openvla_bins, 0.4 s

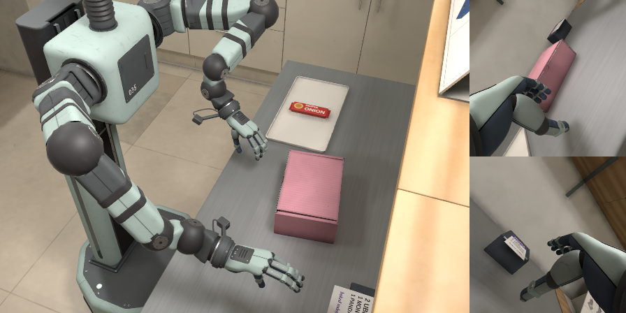R 90 250 931, 61 71 35, 70 -27 -66, 81, tips 13 -11 103, 18 89 104, 3 90 105, -11 90 102. L 38 -11 1296, 19 82 54, -73 -25 64, 57, tips 13 -5 104, 18 -75 105, 3 -74 105, -11 -75 102. Base. Camera 1779, -1 -72 -69

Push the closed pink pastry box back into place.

128 128 128 128 128 128 255 128 128 128 128 128 128 128 128 128 128 128 128 151 134 100 125 128 120 197 128 131 128 128 126 128 128 126 128 128 126 128 128 128 128
